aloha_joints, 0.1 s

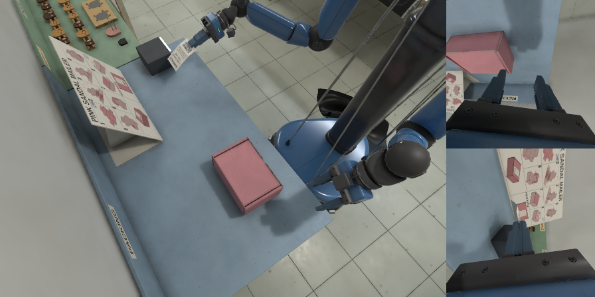R joints 51 0 108 55 -61 35, 513 -497 961, 94 -4 -33, 33 -1 95, 0. L joints 6 7 128 16 -102 -20, 530 206 992, 55 -21 -81, 36 93 0, 53. Torso joints 667. Base. Camera 821 230 1657, -21 -38 -90, -84 54 -3
[0.112, 0.117, 2.237, 0.280, -1.774, -0.345, 0.57, 0.888, 0.007, 1.886, 0.952, -1.060, 0.610, 0.00, 0.667, 0.000, 0.000, 0.000]

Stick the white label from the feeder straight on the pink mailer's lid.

[0.113, 0.116, 2.237, 0.282, -1.774, -0.345, 0.57, 0.734, -0.073, 2.057, 0.746, -1.049, 0.827, 0.00, 0.667, 0.000, 0.000, 0.000]
